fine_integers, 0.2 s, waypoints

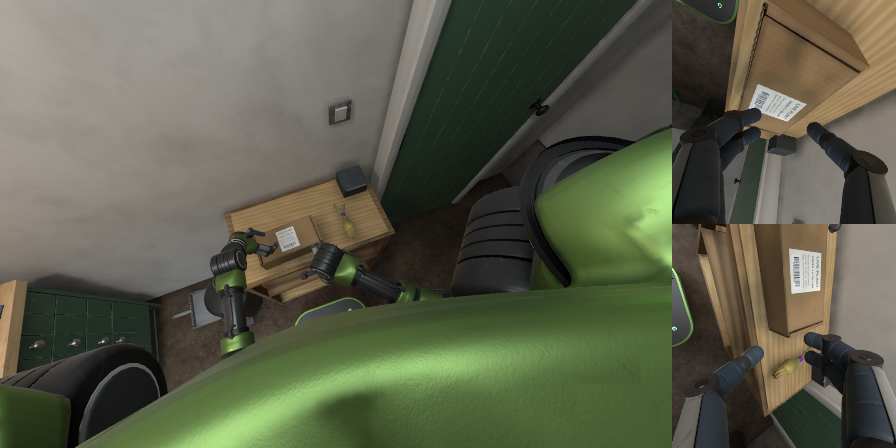R 327 -43 199, 61 5 -79, 79 6 62, 44, tips 0 -31 146, 12 30 147, -12 30 147. L 456 127 178, 22 -51 -83, 90 43 -2, 50, tips 0 34 145, 12 -33 147, -12 -33 147. Base. Camera 87 -19 1027, 38 -13 -92, -33 -95 0
32658,-4272,19933,17727,19218,6646,4415,0,-3127,14560,1152,2995,14688,-1151,3002,14710,45559,12688,17838,13912,22137,-4532,4998,0,3421,14548,1151,-3271,14650,-1151,-3303,14658,0,0,0

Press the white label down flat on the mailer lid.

32638,-4266,19929,17726,19220,6634,4434,0,-3135,14556,1151,3046,14725,-1152,3014,14704,43852,17119,20601,13937,22119,-4525,5052,0,3428,14543,1152,-3332,14648,-1151,-3270,14647,0,3,0
